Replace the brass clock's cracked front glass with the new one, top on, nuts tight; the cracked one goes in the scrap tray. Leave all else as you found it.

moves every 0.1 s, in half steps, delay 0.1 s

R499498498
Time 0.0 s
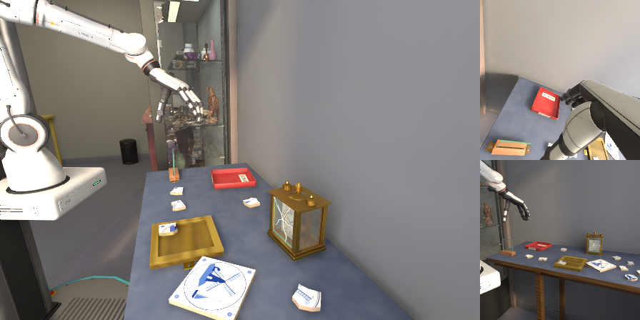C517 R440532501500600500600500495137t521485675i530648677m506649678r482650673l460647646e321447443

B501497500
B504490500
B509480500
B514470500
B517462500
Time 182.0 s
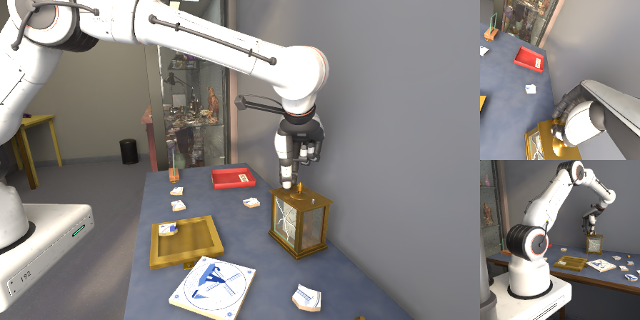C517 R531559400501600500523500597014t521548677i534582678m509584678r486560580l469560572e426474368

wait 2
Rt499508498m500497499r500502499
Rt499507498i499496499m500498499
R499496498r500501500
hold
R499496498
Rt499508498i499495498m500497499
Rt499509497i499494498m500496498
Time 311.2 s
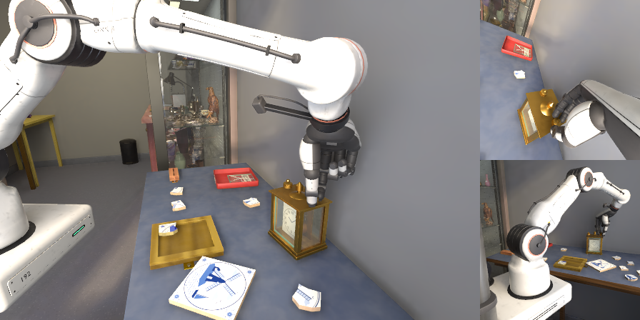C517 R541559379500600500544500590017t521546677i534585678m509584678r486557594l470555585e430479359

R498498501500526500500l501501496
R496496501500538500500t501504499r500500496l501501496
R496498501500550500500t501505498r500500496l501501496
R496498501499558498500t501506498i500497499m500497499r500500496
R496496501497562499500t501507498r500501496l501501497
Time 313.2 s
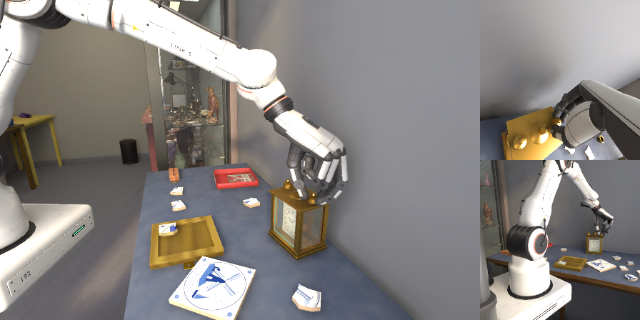C517 R541559379500600501590500455015t521548676i534584678m509584678r486560580l469559573e411462375

hold
hold
R497496499500498500500t500504499i499497499m500497499
R497496499500496500500t500501500i500499500m500499500
R497496499500486500500t500499500i500501500m500501500
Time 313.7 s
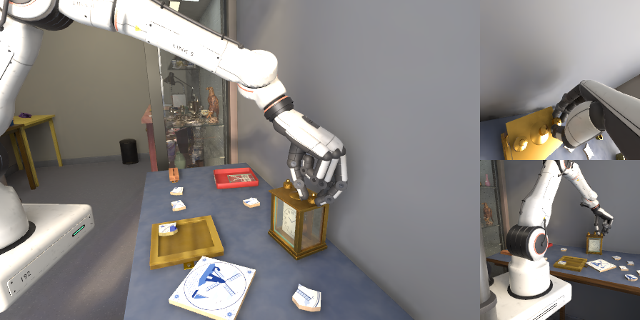C517 R541559379500600500590500456015t521548676i534584678m509584678r486560580l469559573e411462375

R497496499500474500500t500499500i500502500m500502500
R497498499500462500500t500498500i500502500m500502500
R497498499502454499500t500497500i500502500m500503500
R497496497502454499500t500498500i500502500
R497496497502456499500t501500500
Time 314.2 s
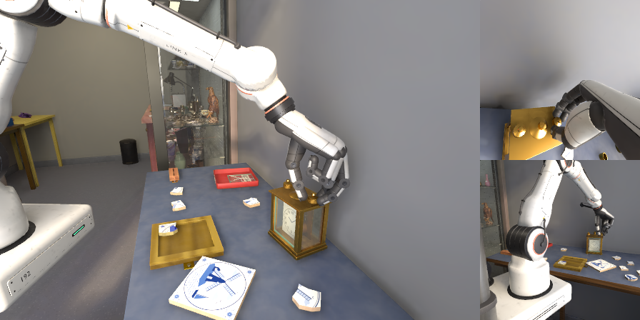C517 R541559379500600499598500481020t521545676i534587678m509587678r486560580l469559573e410461372

R497498497502458499500t500501500i500502500m500502500r500499502l500499502
R499498496503458501500t500499500r500498506l500498505
R499498496504458501500r500498505l500498504
R499498498504456499500i500501500r500498509l501498508
R497498499502452499500r500499507
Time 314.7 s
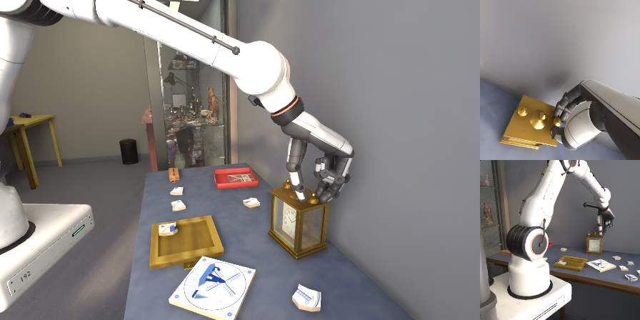C517 R541559379499600499597501522024t521544676i534589678m509589678r486558585l469557577e412462368

R497498499503446501500t500499501r500499506l501499506
R499498496504442501500r500500503
R499498496504438501500r500500502
R497498499503438501500
R497500499503442501500
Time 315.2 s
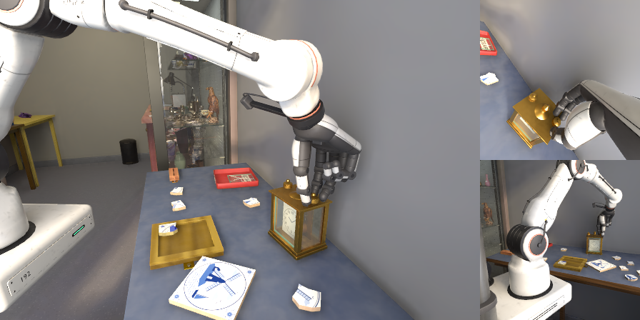C517 R541558378500600499573500568026t521543677i534590678m509590678r486557593l470555584e420469362

R497500499503452501500
R497500497503464501500
R497500499501474504500
R497500499l500500501
R497500499501498502500
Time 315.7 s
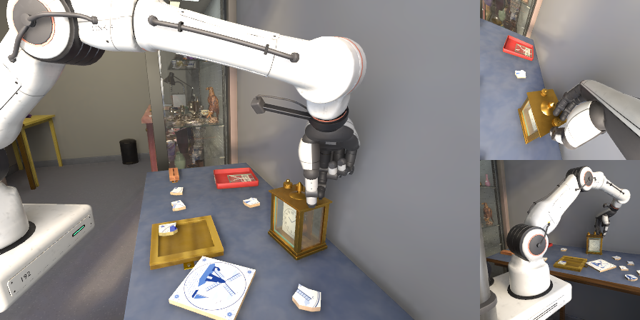C517 R541559378500600500539500592026t521543677i534590678m509590678r486557593l470556584e431481359

hold
hold
Rt500506500i500495500m500495500
R498498501500502500500
Rt500506500i500495500m500494500
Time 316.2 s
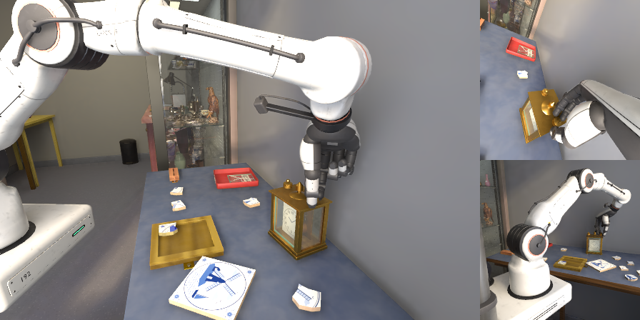C517 R541559378500600500540500592018t521547677i534586678m509586678r486557593l469555585e431480359

Rt500506500i500494500m500494500
R497498499500502500500t500501500i500494500m500499500
R497498499500504500500t500504498i499499499m500498498l501500499
R496500499500514500500t501508497i499498498m500496497r500500498l501500498
R497500499500526500500t501512496i499497498m500494497r500500496l501501496
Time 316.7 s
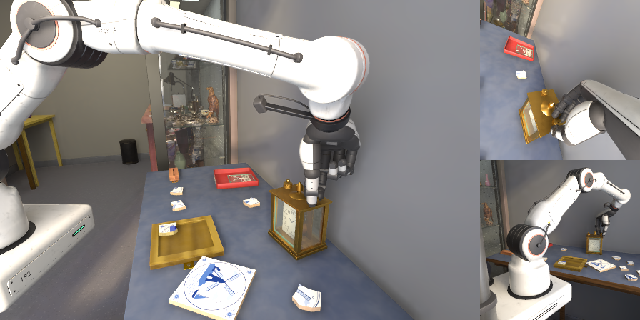C517 R541559378500600500542500591016t521548677i534584678m509585678r486557593l470555584e431480359

R497496499500540500500t501511497r500500496
R498496501499552498500i499496499r500500496l501501496
R496498501499560498500i499495499r500500496l501501497
R496496501499562498500r500500496l501501497
R498496501499560498500t502511497r500501496l500501497
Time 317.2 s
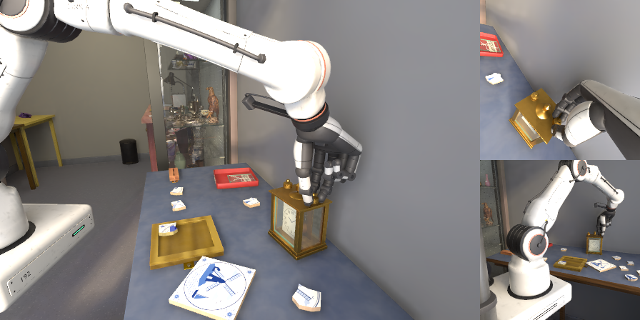C517 R541559379499600501581500558014t521549676i534583678m509585678r486557587l470557578e418467363

R498498501497554499500
R496498501497550499500r499501496l500500497
R496498501497546499500r499501496l500501497
R497498499497542499500
R498498501496542499500r500502498l500501498
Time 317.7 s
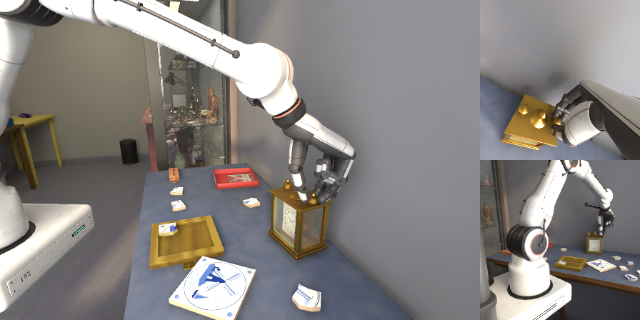C517 R541559379500600502599500516014t521549676i534584678m509585678r486558581l469559574e411461368

R498498501496542499500
R498498501497542499500
R498498501498544501500t501510497r499502499
R498498501498546501500
R498498501496546501500
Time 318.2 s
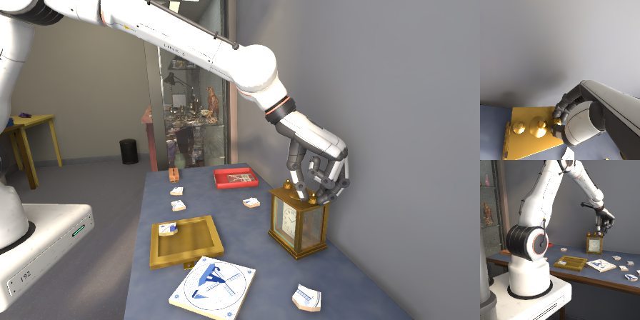C517 R541559379500600502597500474014t521549676i534584678m509585678r486561580l469559573e410461373

R497496499496538499500
R499496498497526499500
R497498499498512501500
R497498499498504501500
Rt501508498i499497498m499495498
